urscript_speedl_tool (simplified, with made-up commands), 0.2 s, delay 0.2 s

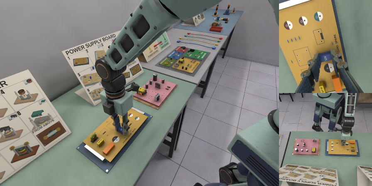R -87 480 369, 0 100 0, 83 0 -56, 27. Base. Camera 528, -2 63 78, 100 3 0

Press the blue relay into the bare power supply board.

speedl(in_tool([0.000, 0.000, 0.000, 0.00, 0.00, 0.00]), a=5)
rq_move(255)
set_base([0.000, 0.000, 0.00])
